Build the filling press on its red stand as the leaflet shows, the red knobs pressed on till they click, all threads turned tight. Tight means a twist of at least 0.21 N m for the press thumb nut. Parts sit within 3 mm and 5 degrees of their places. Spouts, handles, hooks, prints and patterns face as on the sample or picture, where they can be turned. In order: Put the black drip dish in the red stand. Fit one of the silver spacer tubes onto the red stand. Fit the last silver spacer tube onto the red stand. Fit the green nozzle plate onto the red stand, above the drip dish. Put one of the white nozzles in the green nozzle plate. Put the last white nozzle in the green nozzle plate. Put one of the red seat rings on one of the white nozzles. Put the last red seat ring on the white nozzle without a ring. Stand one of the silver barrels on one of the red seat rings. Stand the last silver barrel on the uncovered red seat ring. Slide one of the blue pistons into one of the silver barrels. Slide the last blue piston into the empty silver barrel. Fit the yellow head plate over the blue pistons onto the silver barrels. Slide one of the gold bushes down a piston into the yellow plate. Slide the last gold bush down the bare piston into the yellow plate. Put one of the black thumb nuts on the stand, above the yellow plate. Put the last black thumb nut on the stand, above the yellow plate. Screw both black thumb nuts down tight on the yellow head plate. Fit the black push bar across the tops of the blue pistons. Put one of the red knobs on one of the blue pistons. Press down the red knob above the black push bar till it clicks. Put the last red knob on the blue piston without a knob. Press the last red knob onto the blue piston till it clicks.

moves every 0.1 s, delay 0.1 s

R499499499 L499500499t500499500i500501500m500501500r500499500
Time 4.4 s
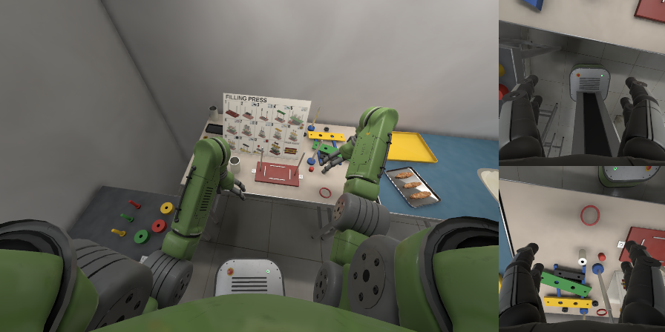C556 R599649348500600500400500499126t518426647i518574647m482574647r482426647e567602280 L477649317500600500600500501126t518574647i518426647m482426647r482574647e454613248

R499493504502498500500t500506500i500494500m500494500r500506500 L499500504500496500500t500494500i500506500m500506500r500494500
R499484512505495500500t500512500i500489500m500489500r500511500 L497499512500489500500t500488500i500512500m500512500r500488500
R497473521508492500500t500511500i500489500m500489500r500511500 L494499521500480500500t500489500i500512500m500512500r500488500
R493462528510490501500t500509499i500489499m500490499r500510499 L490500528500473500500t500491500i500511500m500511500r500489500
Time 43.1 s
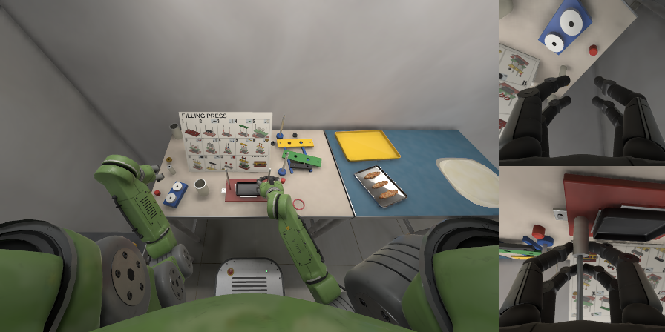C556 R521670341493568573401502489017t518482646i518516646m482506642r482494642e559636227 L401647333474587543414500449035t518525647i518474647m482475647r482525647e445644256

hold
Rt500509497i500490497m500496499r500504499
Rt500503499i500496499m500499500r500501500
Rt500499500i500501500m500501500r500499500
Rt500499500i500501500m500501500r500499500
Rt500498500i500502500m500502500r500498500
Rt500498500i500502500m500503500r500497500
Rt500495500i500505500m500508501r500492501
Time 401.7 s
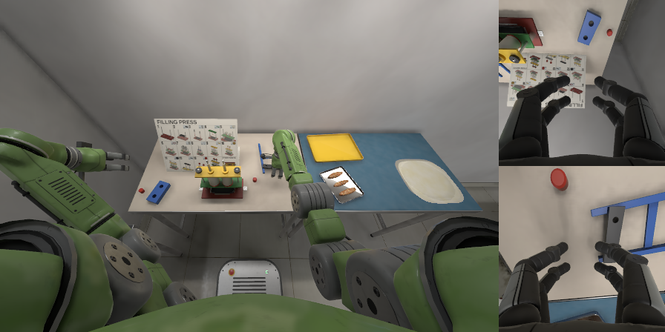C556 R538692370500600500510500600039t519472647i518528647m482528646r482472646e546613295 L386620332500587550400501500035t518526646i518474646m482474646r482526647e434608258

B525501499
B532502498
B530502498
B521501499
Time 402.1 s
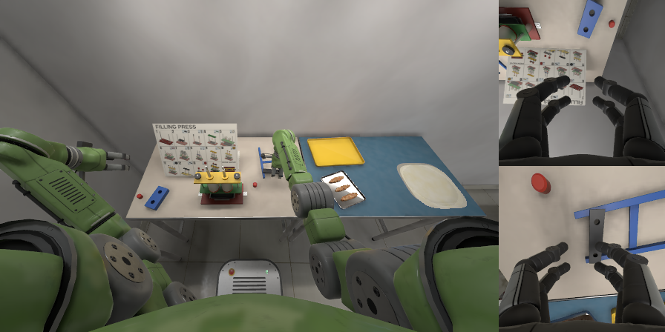C556 R538693370500600500509500600039t519472647i518528647m482528646r482472646e545613295 L386621332500587550400500500035t518526646i518474646m482474646r482526647e434608258

hold
hold
hold
hold
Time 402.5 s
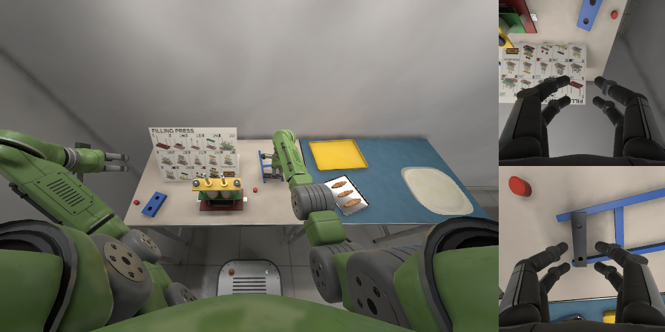C556 R538692369500600500510500600039t519472647i518528647m482528646r482472646e546613293 L386620331500586550400500500035t518526646i518474646m482474646r482526647e435608257

hold
hold
hold
hold
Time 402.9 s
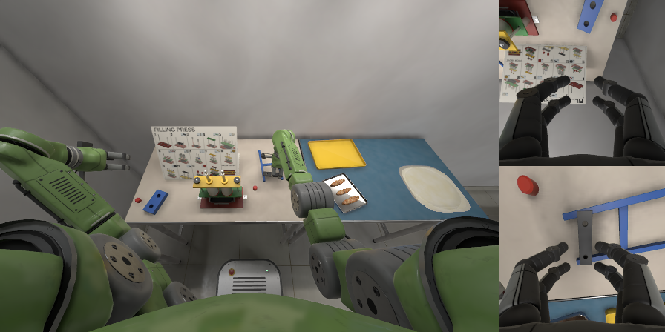C556 R538693370500600500509500600039t519472647i518528647m482528646r482472646e546613295 L386621332500587550400501500035t518526646i518474646m482474646r482526647e434608258

hold
hold
R501507497 L501498495
R500519500
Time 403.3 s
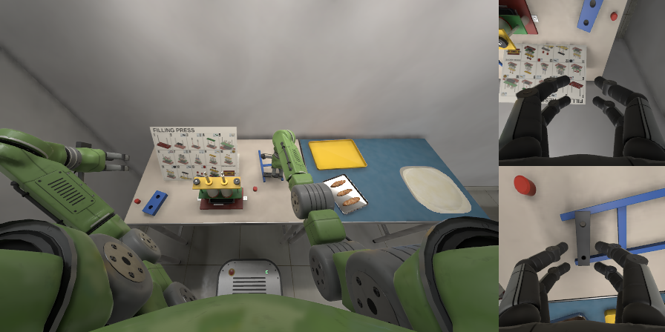C556 R538694370500600500509500600039t519472647i518528647m482528646r482472646e545613296 L386620332500587550400500500035t518526646i518474646m482474646r482526647e434608258

R499524502
R499520502
R500511500
R501503498
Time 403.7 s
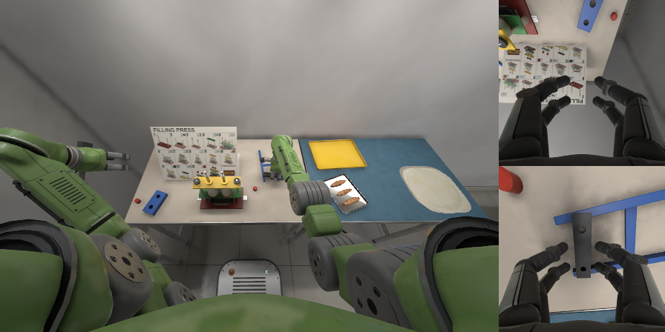C556 R537702370500600499510501600039t519472647i518528647m482528646r482472646e545615297 L386621332500587550400501500035t518526646i518474646m482474646r482526647e434608257

hold
Rt500503500i500497500m500498500r500502500
Rt500508500i500492500m500492500r500508500
Rt500512500i500488500m500489500r500511500
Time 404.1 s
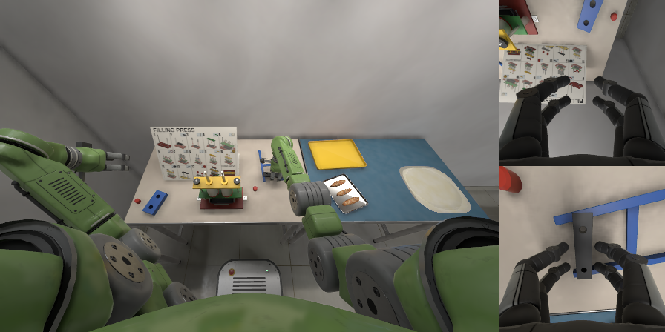C556 R537702370500600500510500600034t519475647i518525647m482526646r482474646e545615298 L386620332500587550400501500035t518526646i518474646m482474646r482526647e434608258

Rt500511500i500489500m500489500r500511500
Rt500503499i500494499m500496499r500505499 L501499500
Rt500510495i500484493m500485494r500515494
Rt500519491i500472486m500474487r500526487
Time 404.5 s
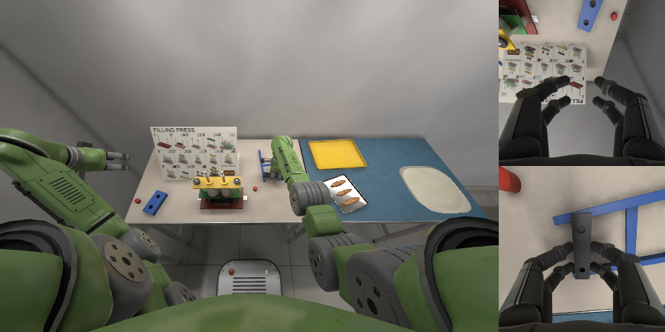C556 R537702370500600500510500600021t519481646i518519647m482519646r482481646e545615297 L386621332500587550400501500035t518526646i518474646m482474646r482526647e434608258

Rt500522489i500469484m500470485r500530485
Ri500470485m500471486
Rt500521490
hold
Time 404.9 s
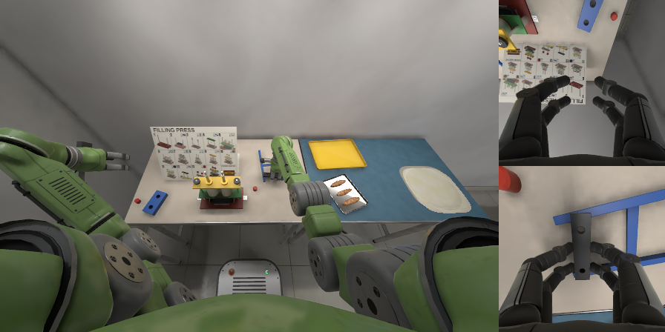C556 R537702370500600500510500600019t519482646i518518646m482518645r482482646e545615297 L386620332500587550400501500035t518526646i518474646m482474646r482526647e434608258

Rr500528486
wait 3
R497486499501499500500
R491472498
R480460495500498500500
R469453492499497500500
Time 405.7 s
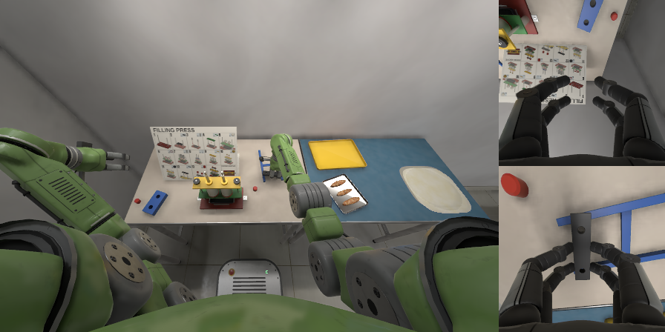C556 R534695370500600501508499600019t519482646i518518646m482518645r482482646e543613294 L386620332500587550400501500035t518526646i518474646m482474646r482526647e434608258

R462450489499497500500
R459450486500498501500
R458451484499498501500
R458452482499498500500e484482494
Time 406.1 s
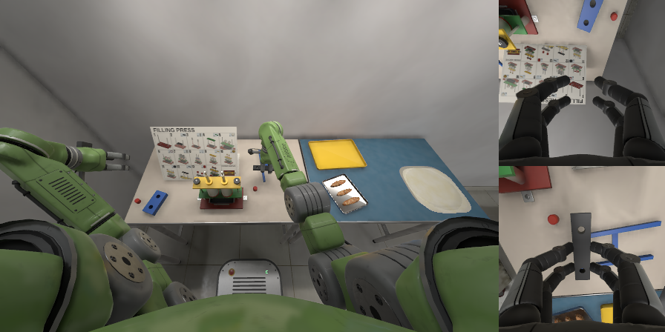C556 R518673365500600502504498600019t519482646i518518646m482518645r482482646e538605289 L386621332500587550400501500035t518526646i518474646m482474646r482526647e434608258

R457454480499498500500e483487494
R456456478
R455457477499499501500
R455458475499498500500e481482496
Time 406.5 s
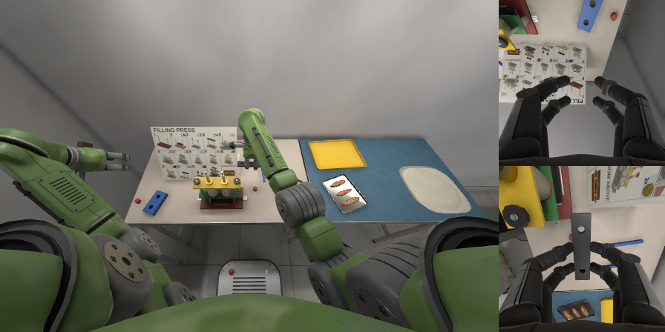C556 R499654357500600501502499600019t519482646i518518646m482518645r482482646e530598286 L386621332500587550400501500035t518526646i518474646m482474646r482526647e434608258

R454462472e479487495
R454466471499499500500e479488496
R457474471499499501500e481486493 Le500501501
R464484473e484491493
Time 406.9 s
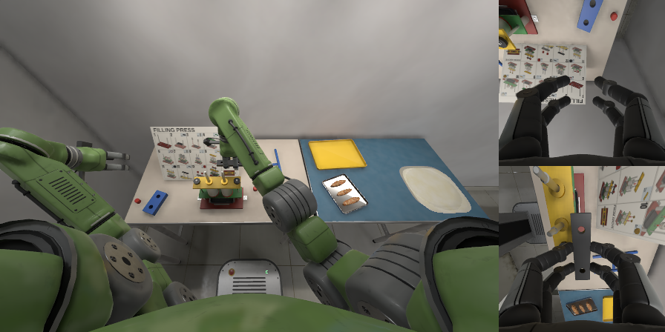C556 R479638345500600501500499600019t519482646i518518646m482518645r482482645e522592283 L386621332500587550400501500035t518526646i518474646m482474646r482526647e435608258

R474495478e488500494
R484503484500499500500e492505496
R493504491e496503498
R499501497e498501500
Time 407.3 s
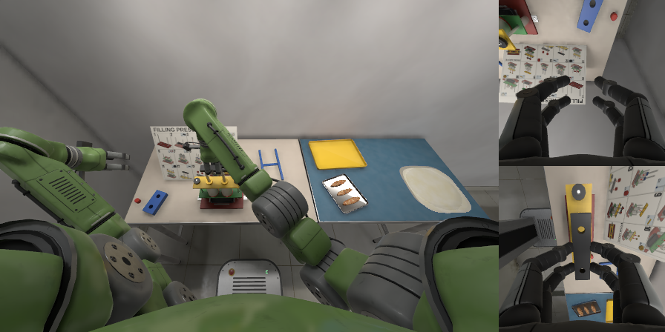C556 R469636337501600501499499600019t519482646i518518646m482518645r482482645e518592281 L386620333500587550400501500035t518526646i518474646m482474646r482526647e434608259

hold
hold
hold
hold
R500500498
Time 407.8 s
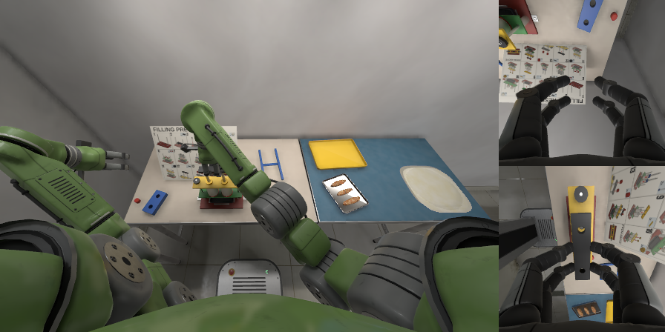C556 R468636337500600501499499600019t519482646i518518646m482518645r482482645e518592281 L386620333500587550400501500035t518526646i518474646m482474646r482526647e434608258

R500502498
R500504498499501500500
R500505498
R501505499500500500500
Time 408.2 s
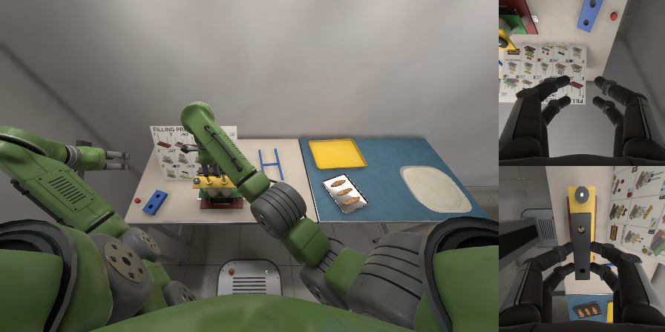C556 R468638337500600500500500600019t519482646i518518646m482518645r482482645e518592281 L386620333500587550400501500035t518526646i518474646m482474646r482526647e434608259

R501505499
R502506499
R501499499
hold
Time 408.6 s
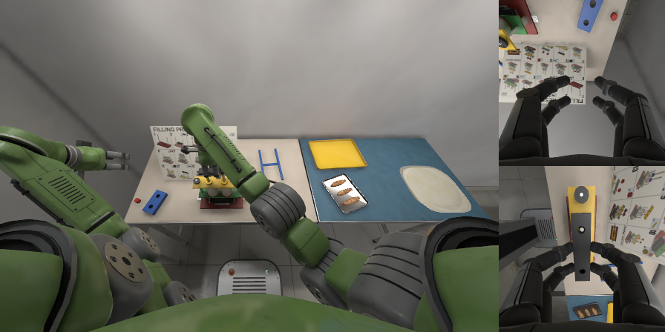C556 R468639337501600500499500600019t519483646i518518646m482518645r482482645e518593281 L386620333500587550400501500035t518526646i518474646m482474646r482526647e434608259

hold
R502500499
hold
hold
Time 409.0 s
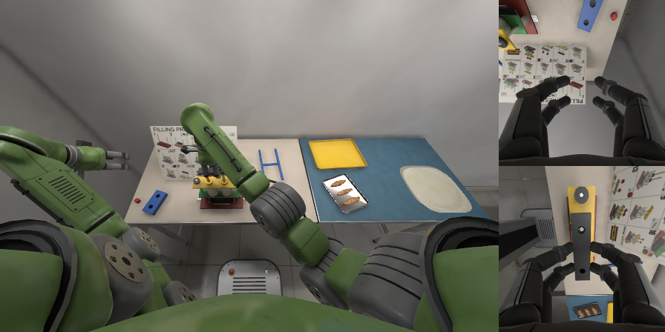C556 R468639337501600500499500600019t519482646i518518646m482518645r482482645e518593281 L386620333500587550400501500035t518526646i518474646m482474646r482526647e434608259

R502497499
R502495499
hold
hold
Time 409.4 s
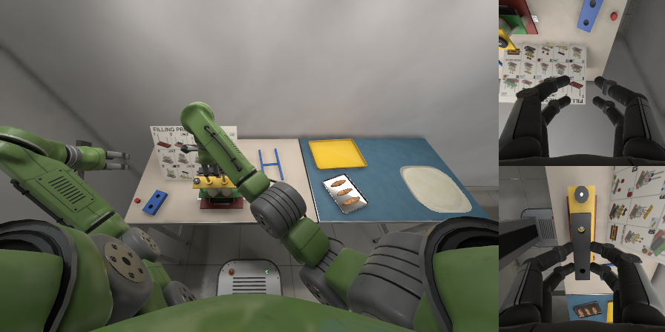C556 R468638337501600500499500600019t519482646i518518646m482518645r482482645e518592281 L386620333500587550400501500035t518526646i518474646m482474646r482526647e434608258

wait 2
R501499498501501501500
R501501499
R501504499
R501505499
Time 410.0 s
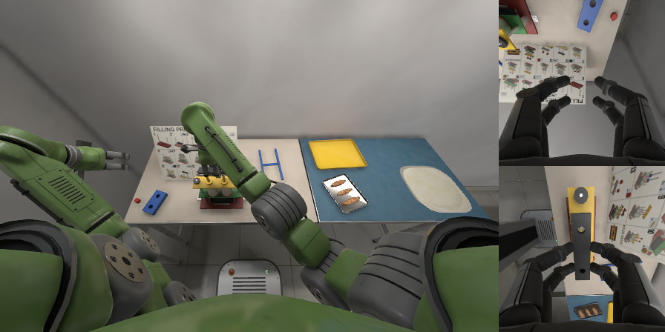C556 R468638337500600501500499600019t519482646i518518646m482518645r482482645e518593280 L386620333500587550400501500035t518526646i518474646m482474646r482526647e434608259

R501505499
R501506499
R501499499
hold
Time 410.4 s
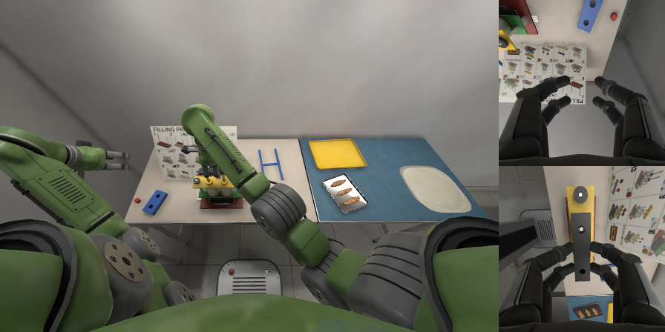C556 R468639338500600501500499600019t519482646i518518646m482518645r482482645e518593281 L386620333500587550400501500035t518526646i518474646m482474646r482526647e434608259

hold
hold
hold
hold
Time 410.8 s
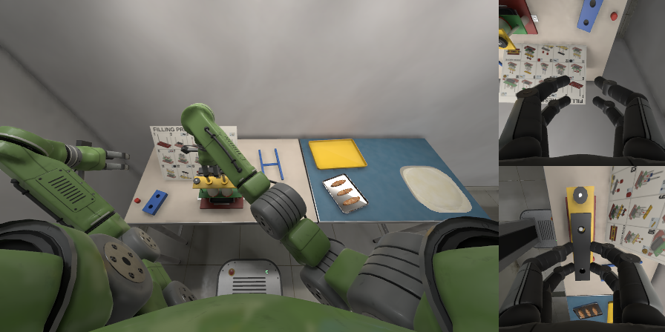C556 R468639337500600501500499600019t519482646i518518646m482518645r482482645e518593280 L386620333500587550400501500035t518526646i518474646m482474646r482526647e434608259

R502501499
R501502500
hold
R500501499
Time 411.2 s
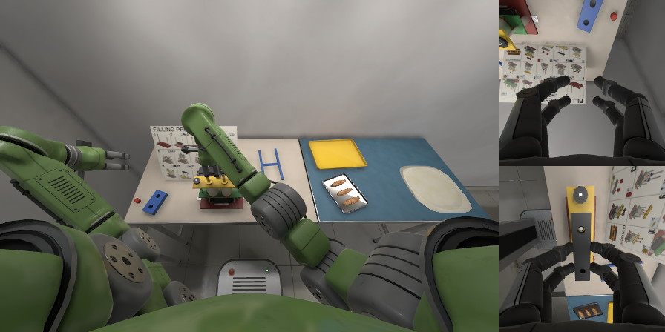C556 R468639338500600501500499600019t519482646i518518646m482518645r482482645e518593281 L386620333500587550400501500035t518526646i518474646m482474646r482526647e434608259

R500501498t500520491i500469484m500472487r500528487
R501502497
R502502497
R503501497
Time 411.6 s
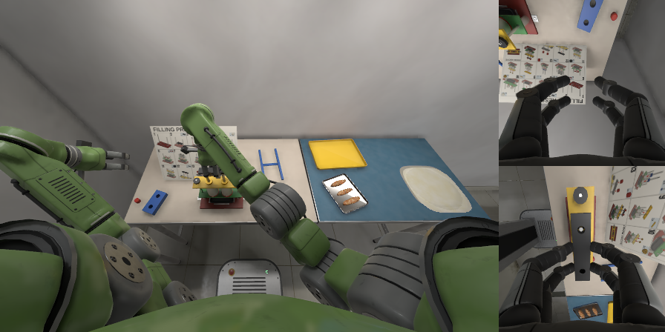C556 R468639337500600501500499600019t519482646i518518646m482518645r482482645e518593280 L386620333500587550400501500035t518526646i518474646m482474646r482526647e434608259

R503501498
R503501499
R502501500
hold
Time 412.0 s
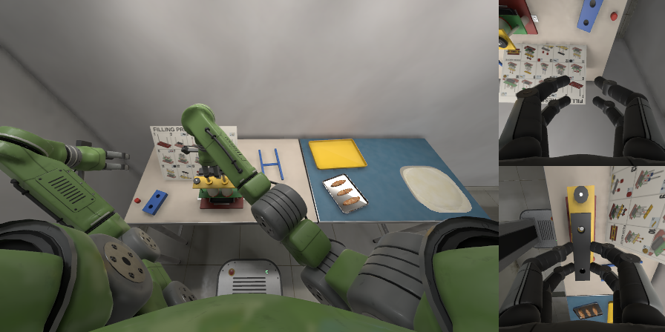C556 R468639337500600501500499600019t519482646i518518646m482518645r482482645e519593280 L386620333500587550400501500035t518526646i518474646m482474646r482526647e434608259

R501502500
R500502500
hold
R501501498
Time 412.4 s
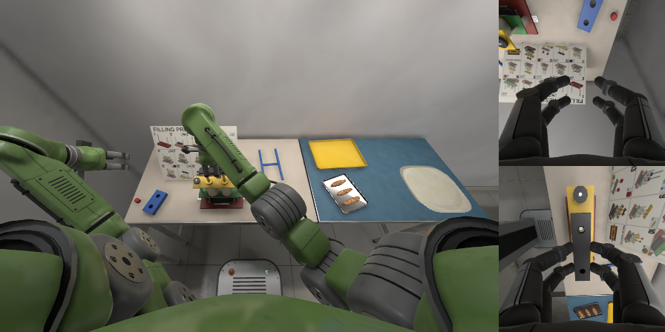C556 R468639338500600501500499600019t519482646i518518646m482518645r482482645e518593281 L386620333500587550400501500035t518526646i518474646m482474646r482526647e434608259

hold
hold
hold
R501499498
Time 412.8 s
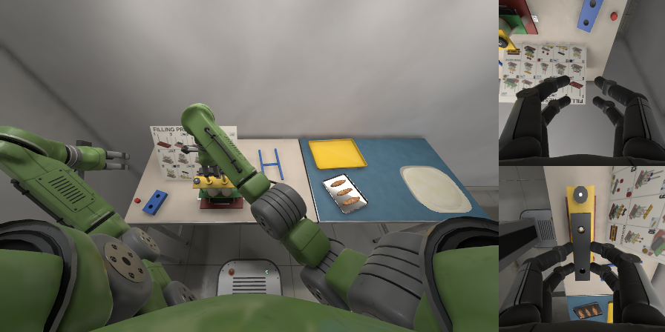C556 R468639337500600501500499600019t519482646i518518646m482518645r482482645e518593281 L386620333500587550400501500035t518526646i518474646m482474646r482526647e434608259

R501496499
hold
hold
R502499498
